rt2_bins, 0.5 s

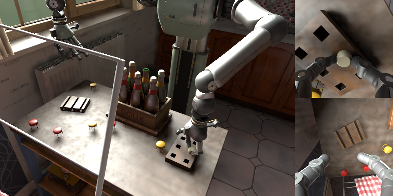R 554 -402 269, 0 5 -100, -1 100 5, 45, tips 0 -32 145, 23 103 129, 0 31 146, -23 102 129. L 594 275 44, -1 -2 -100, 70 71 -2, 21, tips 0 21 144, 23 -95 135, 0 -18 146, -23 -95 136. Base. Camera 1217 378 702, -73 -37 -57, -48 87 5

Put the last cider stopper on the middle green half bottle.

0 128 128 128 128 128 128 162 128 128 128 128 128 128 128 128 128 128 128 128 126 125 160 128 128 128 242 128 127 128 128 136 132 128 128 128 128 136 133 128 128 128
